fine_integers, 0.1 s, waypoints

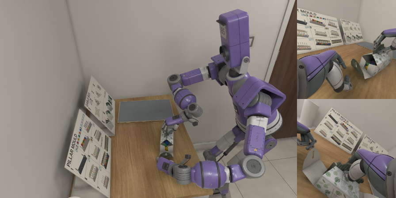R 468 37 99, 26 -3 -97, 96 -13 26, 0, tips 16 45 122, 21 58 125, 5 58 125, -13 57 122. L 511 204 47, -25 -62 -75, -87 48 -11, 14, tips 17 -26 106, 18 -67 108, 6 -44 74, -10 -40 66. Base. Camera 683 949 948, -10 -84 -54, -99 13 -3
46831,3703,9927,22081,19317,2596,0,1597,4515,12165,2110,5836,12546,454,5813,12453,-1279,5656,12199,51102,20447,4705,12258,-21883,6025,1408,1676,-2650,10599,1756,-6740,10783,642,-4376,7396,-986,-4012,6597,0,0,0

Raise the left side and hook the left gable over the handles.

46800,3687,9750,22088,19336,2561,0,1697,5714,11665,2045,4851,12205,476,5316,12252,-1272,5591,12226,50737,18018,2072,14392,-19105,6707,1428,1669,-2567,10612,1753,-6744,10778,643,-4338,7330,-988,-4014,6529,23,-34,-3
